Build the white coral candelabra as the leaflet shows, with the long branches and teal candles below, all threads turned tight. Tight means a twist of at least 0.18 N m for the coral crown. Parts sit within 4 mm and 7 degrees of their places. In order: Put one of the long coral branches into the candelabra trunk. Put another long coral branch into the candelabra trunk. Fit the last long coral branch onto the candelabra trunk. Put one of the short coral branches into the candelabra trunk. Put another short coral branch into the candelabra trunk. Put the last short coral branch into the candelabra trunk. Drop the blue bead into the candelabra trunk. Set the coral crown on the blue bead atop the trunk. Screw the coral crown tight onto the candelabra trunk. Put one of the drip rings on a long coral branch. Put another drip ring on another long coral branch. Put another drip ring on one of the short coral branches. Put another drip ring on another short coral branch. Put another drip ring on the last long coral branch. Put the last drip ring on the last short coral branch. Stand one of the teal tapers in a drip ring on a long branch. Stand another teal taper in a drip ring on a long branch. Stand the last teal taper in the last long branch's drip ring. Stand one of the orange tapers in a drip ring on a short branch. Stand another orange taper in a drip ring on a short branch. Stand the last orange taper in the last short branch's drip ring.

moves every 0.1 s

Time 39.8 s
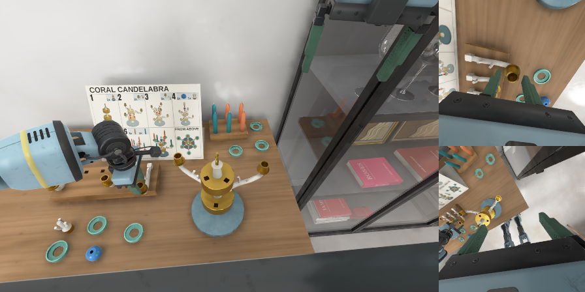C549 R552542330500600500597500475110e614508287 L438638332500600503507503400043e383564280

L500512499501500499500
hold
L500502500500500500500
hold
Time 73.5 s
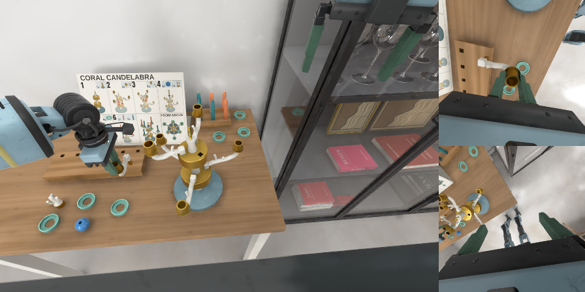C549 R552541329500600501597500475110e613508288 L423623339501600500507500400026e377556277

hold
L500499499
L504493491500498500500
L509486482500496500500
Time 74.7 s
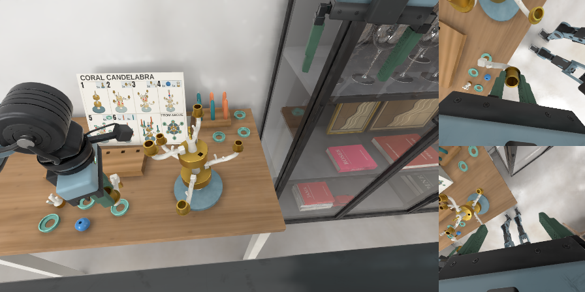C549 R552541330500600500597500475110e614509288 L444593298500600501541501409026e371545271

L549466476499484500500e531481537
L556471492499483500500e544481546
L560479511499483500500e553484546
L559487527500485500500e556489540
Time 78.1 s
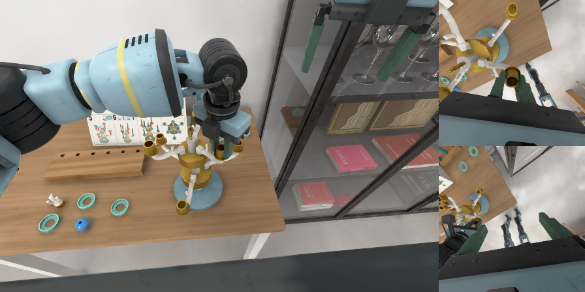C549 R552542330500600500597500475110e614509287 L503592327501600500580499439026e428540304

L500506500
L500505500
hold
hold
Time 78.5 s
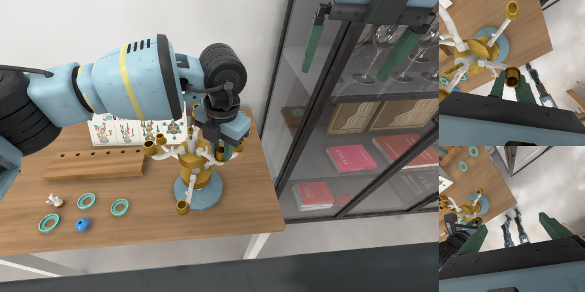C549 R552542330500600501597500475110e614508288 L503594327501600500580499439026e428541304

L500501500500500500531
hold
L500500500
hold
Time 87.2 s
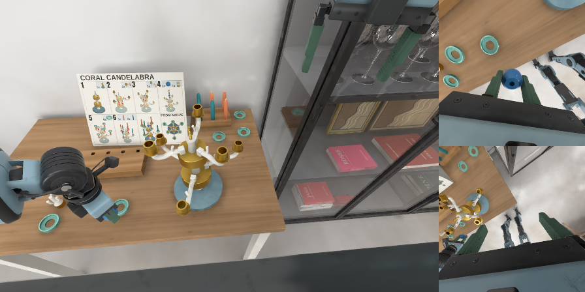C549 R552542330500600500597500475110e614508287 L428629306500600500579500439038e366557261

L534443506
L535442506
L535443507
L536445510
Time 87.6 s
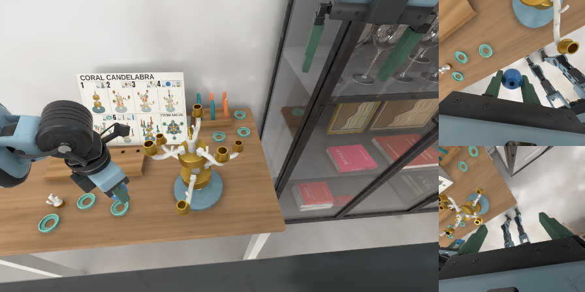C549 R552541329500600500597500475110e614508287 L443604309500600500579500439038e372548272

L537448515e528475533
L539450521e532473533
L541455528e538476533
L542463535e543481532
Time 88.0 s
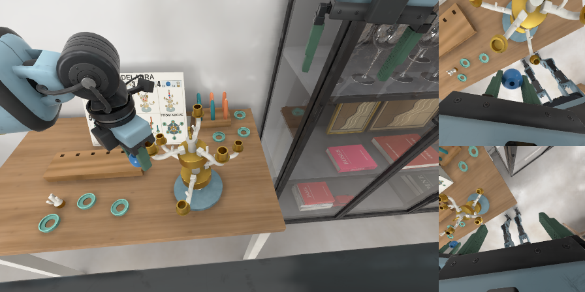C549 R552541330500600501597500475110e614508288 L460584318500600500579500439038e386538286

L541473542e547485530
L540481547
L536489545
L529497537
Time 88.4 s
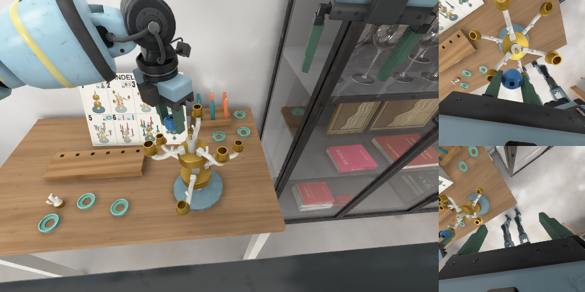C549 R552542329500600500597500475110e613508287 L476577336500600499579500439038e407533298

L519506525
L508513513
L501513505
L499507501
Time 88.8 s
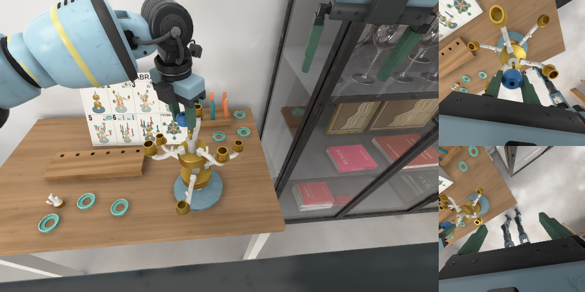C549 R552541329500600500597500475110e614508287 L480580341500600500579500439038e415535301

hold
hold
hold
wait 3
L501501501
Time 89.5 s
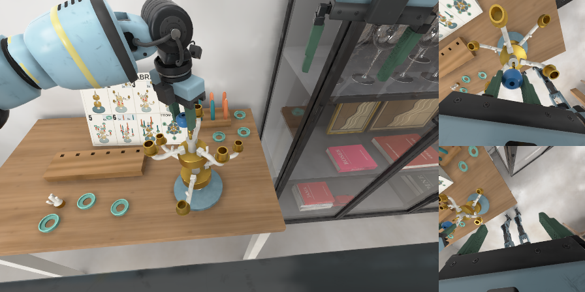C549 R552541330500600500597500475110e614508287 L480581341500600500579500439038e414535301

L502503502
L503504502
L503504502
L503504502
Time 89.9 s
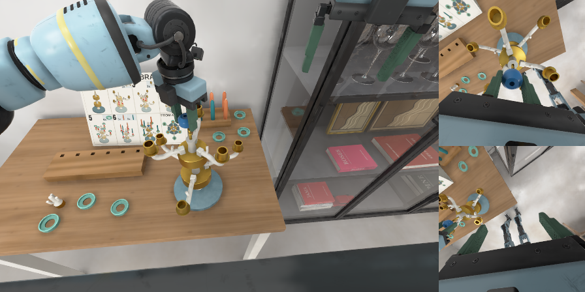C549 R552541330500600500597500475110e614508287 L481582342500600500579500439038e416536301

L503504502
L501504502
L500503501
L500503500
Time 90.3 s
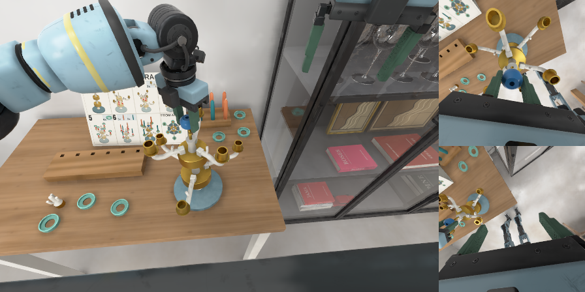C549 R552541330500600500597500475110e614508287 L482584343500600500579500439038e416536301

L500503500
L500503500
L500503500
L500505500
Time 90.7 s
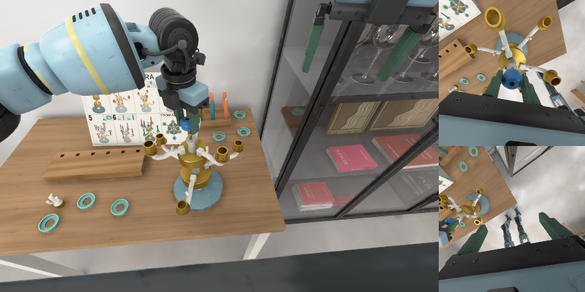C549 R552541330500600500597500475110e614508287 L482585343500600500579500439038e416537301

L500506500
L500506500
L500505500
L500505500
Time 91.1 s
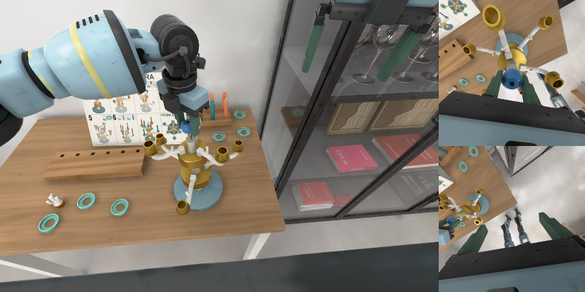C549 R552541330500600500597500475110e614508287 L482588343500600500579500439038e416538301

L500505500
L500506500
L500506500
L500506500
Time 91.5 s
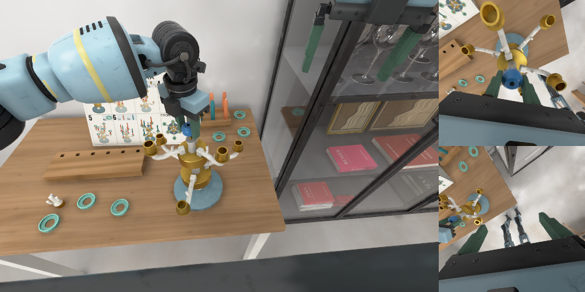C549 R552541330500600500597500475110e614508287 L482590343500600500579500439038e416540301

L500505500
L500505500
L500506500
L500506500
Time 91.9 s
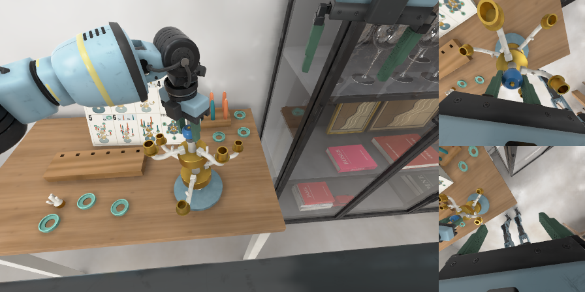C549 R552541330500600500597500475110e614508287 L482593343500600500579500439038e416541301

L500505500
L500505500
L500505500
hold
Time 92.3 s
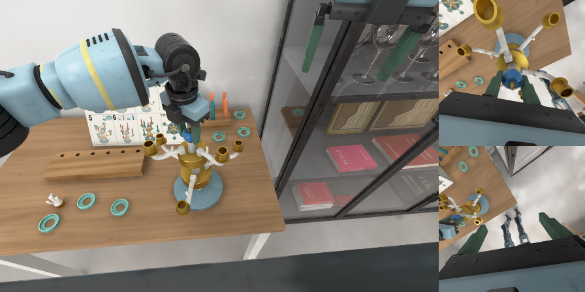C549 R552541330500600500597500475110e614508287 L482595343500600500579500439038e416542301

hold
L500500500500500500520
hold
hold
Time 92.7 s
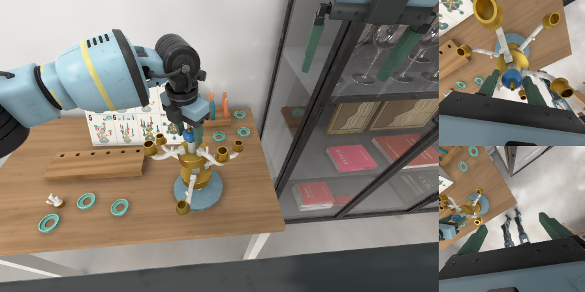C549 R552541330500600500597500475110e614508287 L482595343500600500579500439058e416542301

hold
hold
L500494500
L500485500
L500473500
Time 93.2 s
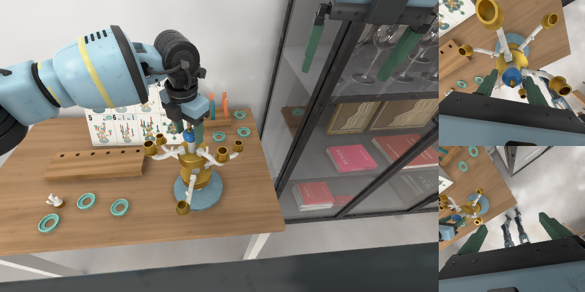C549 R552541329500600500597500475110e614508287 L482593343500600500579500439058e416541301

L499466500
L486466498500499500500
L468472496500498500500
L451486493500498500500
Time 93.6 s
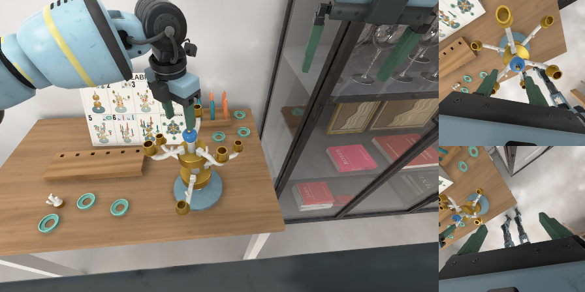C549 R552542330500600500597500475110e613508287 L475579342500600500580500440058e411534299

L441501492500498500500
L437511491500497500500
L437513491500497500500e453506472
L438515491499498500500e457506470
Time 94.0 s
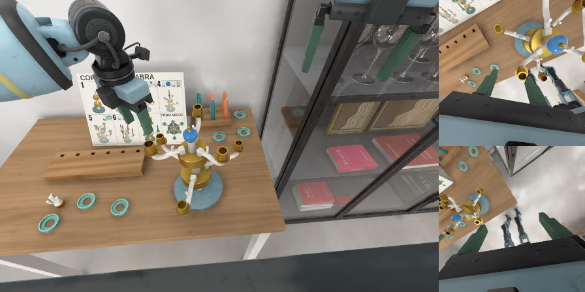C549 R552541329500600500597500475110e614508287 L449582339500600501582500443058e390536289

L439517492499498500500
L440522492500497500500
L441525492500497500500
L442529492500497501500
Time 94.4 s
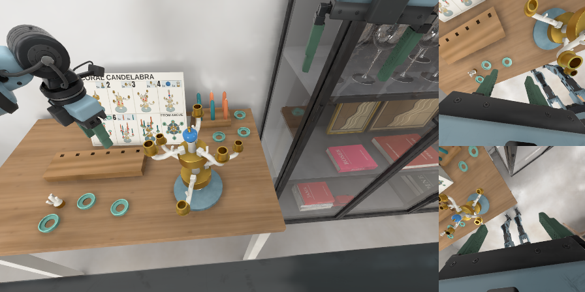C549 R552541329500600501597500475110e614508287 L423590336501600500584500446058e374541275

L444531492500497501500
L446534492500498500500
L447537492500498500500
L449539493500497501500e488508478
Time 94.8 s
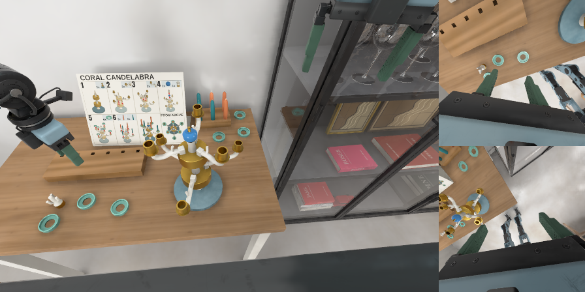C549 R552541329500600501597500475110e614508287 L400605333501600500586499449058e366547263

L450540493500497501500
L451540493500497500500
L451542493500497500500
L451541493
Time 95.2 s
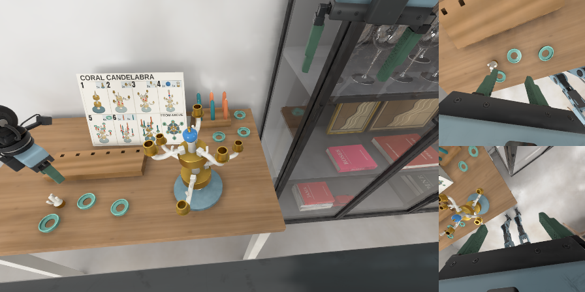C549 R552542330500600500597500475110e614509287 L379623330501600500589499453058e362551256

L453540493500498501500
L460535494
L471530496501498500500
L483524498
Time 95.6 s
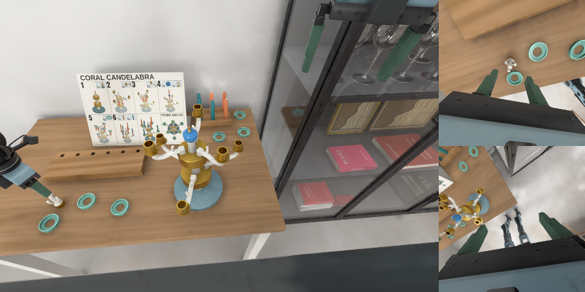C549 R552541330500600501597500475110e614508287 L362638328501600500590499456058e363557255

L493519499
L498511500
hold
L500500501
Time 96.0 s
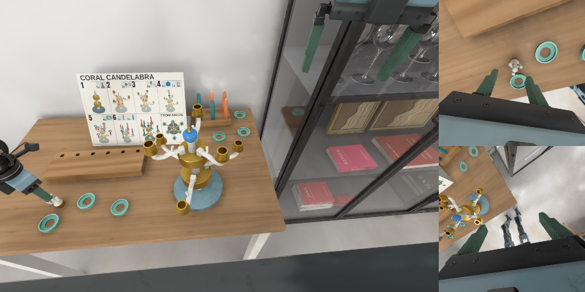C549 R552541330500600501597500475110e614508287 L359644328501600500590500456058e364559256

hold
hold
L504507501499500501496
L507515502499501501500
L506525502
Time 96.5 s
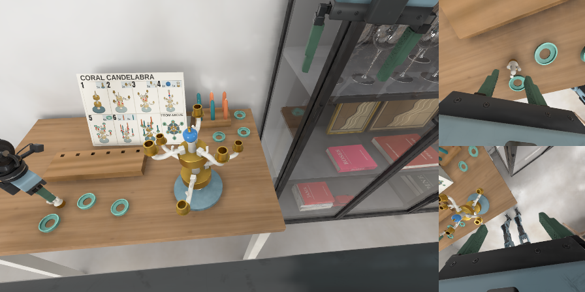C549 R552541330500600500597500475110e614508288 L361647329500600500590500456054e365560258

L502532501
L501532500
L500527500
L499519500
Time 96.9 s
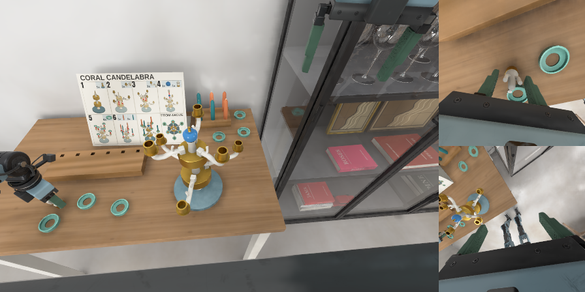C549 R552541329500600500597500475110e614508287 L362659329500600499590500456054e369567261

L500514500
hold
L500502500
hold
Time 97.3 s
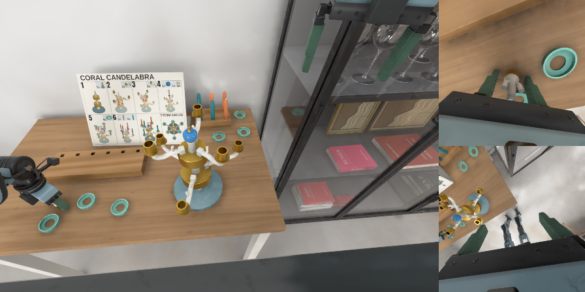C549 R552541330500600501597500475110e614508287 L362663329500600500590500456054e370569263

hold
L500500500500500500460
L500500500500500500460
L500500500500500500460
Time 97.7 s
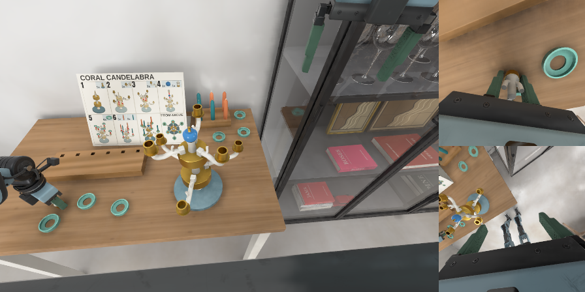C549 R552541330500600500597500475110e614508287 L362663329500600500590500456033e370569263

L500500500500500500465
L500498500
L501490500e496490499
L503478501500499500500
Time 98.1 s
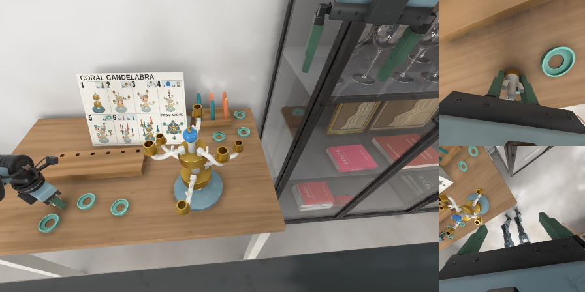C549 R552541329500600500597500475110e614509287 L362660329500600500590500456032e370568262

L511465505500495500500
L520457508500491500500
L532455512500486500500
L540457515500482500500
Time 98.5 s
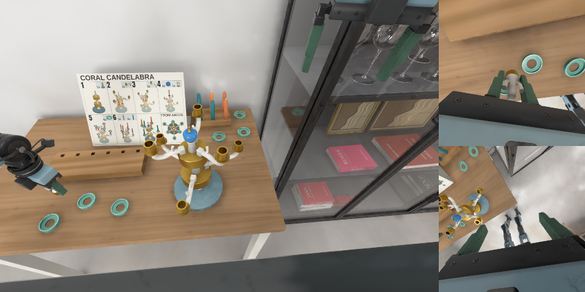C549 R552541330500600500597500475110e614508288 L372643332499600500596501471032e366559261

L544458516500481500500
L545457517500480500500
L545457517500480500500
L545457517500480500500
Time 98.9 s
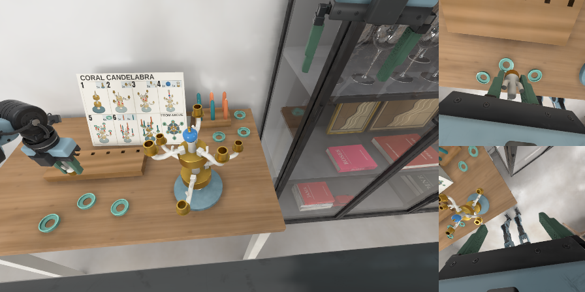C549 R552541330500600500597500475110e614508287 L391624339499600500600501499032e368554266

L545458516500479499500
L546459515500479499500e515484523
L548461514500479500500
L550461512500479500500
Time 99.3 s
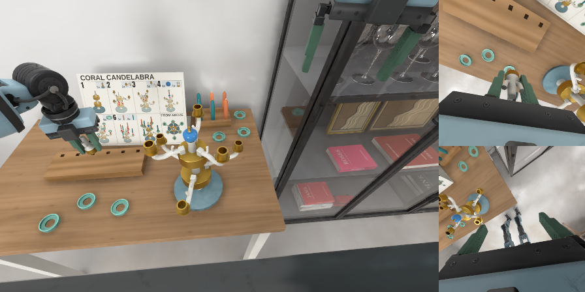C549 R552541330500600501597500475110e614508287 L411606345499600500595501530032e374548275

L552464509500479500500
L553466507500479500500
L555470504500479500500
L557472502500479500500
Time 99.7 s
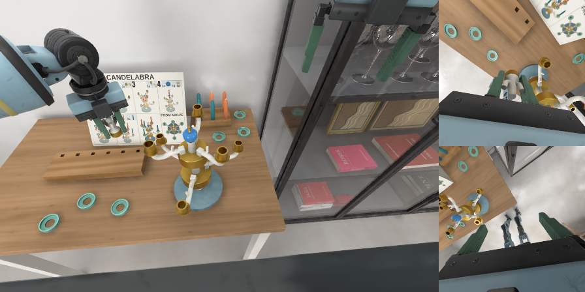C549 R552542330500600500597500475110e614508287 L434592347499600500582501558032e385542285

L559475499500479500500e531486523
L560478497500480499500e533486521
L560481494500480499500e535488520
L560481493500480500500
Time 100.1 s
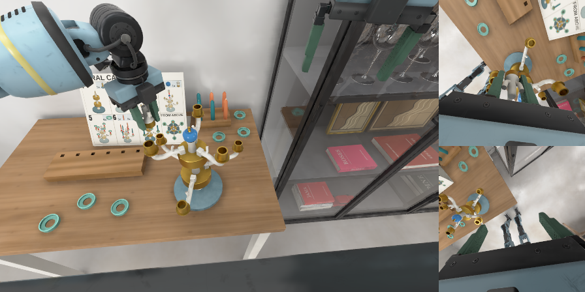C549 R552541330500600501597500475110e614508287 L460583345499600500561500579032e399537294

L559483493500480500500
L557484494500481500500
L548491494500484500500
L536500495500488500500
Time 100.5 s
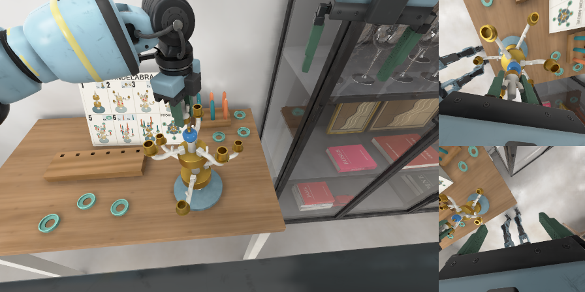C549 R552541330500600500597500475110e613508287 L482578342499600500539501592032e416533301

L519508498500493499500
L507513499500497499500
L500509500
L500503500
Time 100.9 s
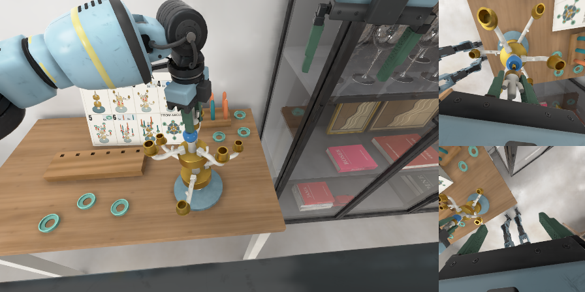C549 R552541329500600500597500475110e614508287 L486582341500600500535500594032e420535302

hold
hold
hold
hold
L498500501
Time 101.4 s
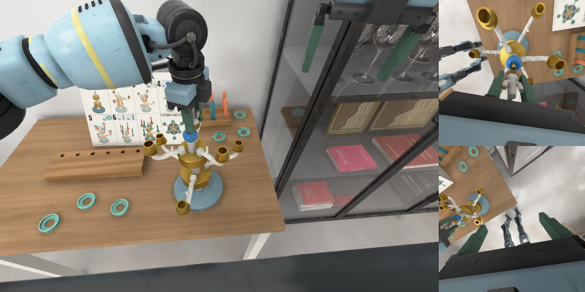C549 R552541330500600500597500475110e614508287 L486582341500600500535500594032e420535302

L497501501
L496501501
L496501502
L496501502
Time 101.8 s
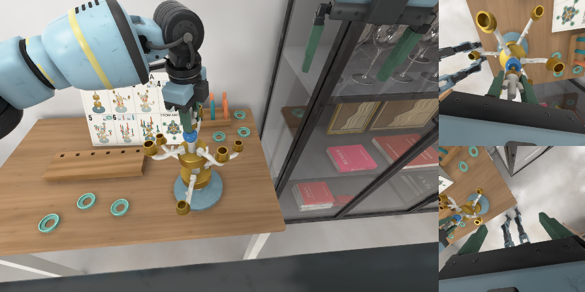C549 R552541330500600500597500475110e614508287 L484583342500600500535500594032e419535302

L496502502
L496501501
L496501501
L497502501
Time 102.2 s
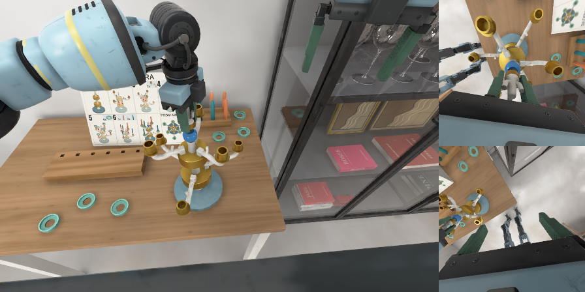C549 R552541330500600500597500475110e614508287 L482583343500600500535500594032e417535301

L499503501
L500503500
L500503500
L500503500
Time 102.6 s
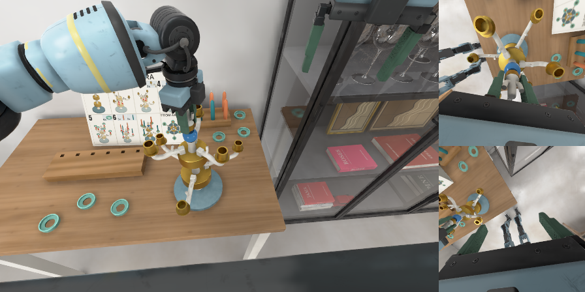C549 R552541330500600500597500475110e614508287 L482585343500600500535500594032e417536301

L500503500
L500503500
L500503500
L500502500
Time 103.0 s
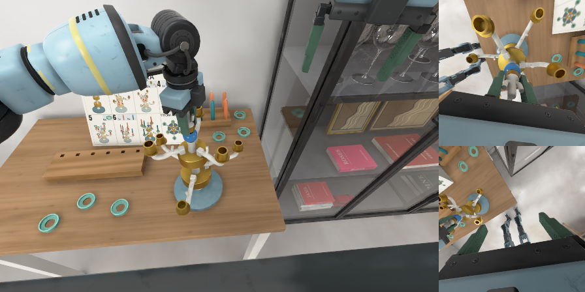C549 R552541330500600500597500475110e614508287 L482586343500600500535500594032e417537301

L500502500
L500502500
L500502500
L500500500
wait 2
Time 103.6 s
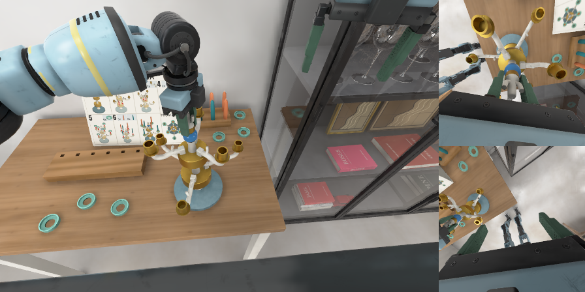C549 R552542330500600500597500475110e614508287 L482587343500600500535500594032e417537301

hold
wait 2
L500500500500524500500
L500500500500548500500
L500500500500558500500
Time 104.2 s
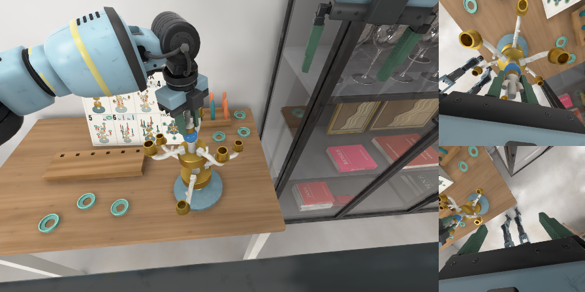C549 R552541330500600500597500475110e614508287 L482587343499600500572501569032e417538302

L501500500500559500500
L501500500500559500500
L501500500500558499500
L501500500500559499500
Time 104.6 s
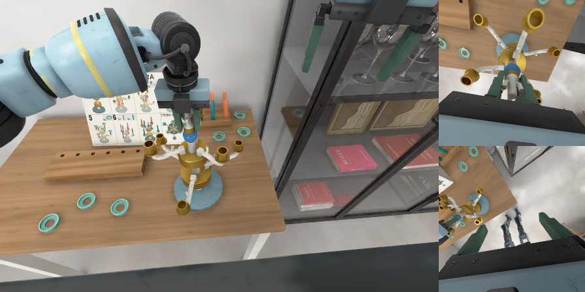C549 R552541330500600500597500475110e614508287 L482587343499600500600501490032e417538302

L501500500500559500500
L501500500500559500500
L501500500499559499500
L501500500499559500500
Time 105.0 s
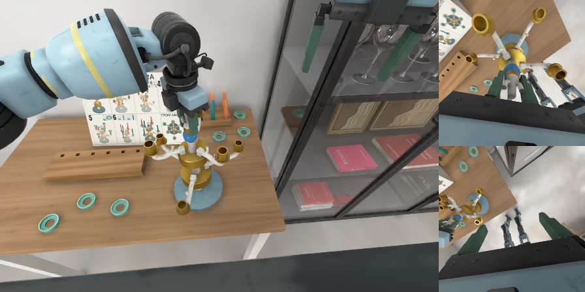C549 R552541330500600500597500475110e614508287 L482587343499600500556501417032e417539302

L501500500499559500500
L501500500499559500500
L501500500499559499500
L501500500499559499500
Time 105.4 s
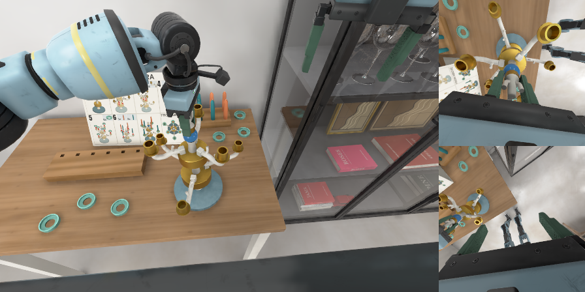C549 R552541330500600500597500475110e614508287 L482587343500600500473500404032e417540302

L501500500500559500500
L501500500500559500500
L501500500500558500500
L501500500500559500500
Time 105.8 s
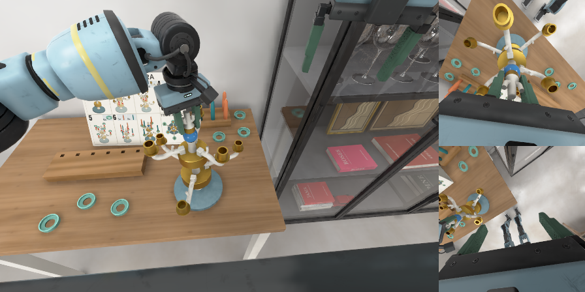C549 R552541330500600500597500475110e614508287 L482587343500600500409500458032e417540302

L501500500500559500500
L501500500500559500500
L501500500500559500500
L501500500499559500500
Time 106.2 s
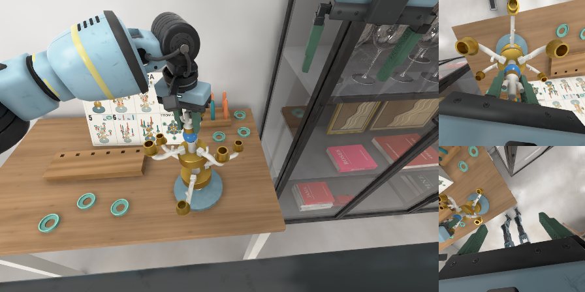C549 R552541330500600500597500475110e614508287 L482587343500600500409500542032e417541302

L500500500499555500500
L501500500500535500500
L501500500500513500500
hold
